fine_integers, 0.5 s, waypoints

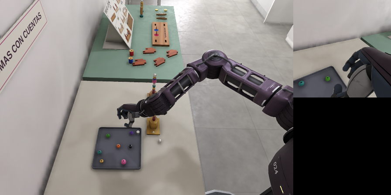R 629 -182 154, 34 33 -88, 70 -71 1, 18, tips 14 18 90, 14 61 92, 5 37 62, -8 33 55, -18 33 50. Base. Camera 481 272 832, 8 -66 -74, -99 -15 3
62898,-18203,15389,-26673,-10975,-6730,1799,1391,1804,9036,1374,6071,9186,533,3654,6189,-799,3341,5514,-1809,3252,4989,0,0,0

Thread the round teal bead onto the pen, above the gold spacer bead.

72057,-10201,2737,-27144,-8276,-7832,1857,1411,1787,9005,1406,6065,9163,534,3655,6198,-799,3344,5523,-1798,3251,4996,1,1,1
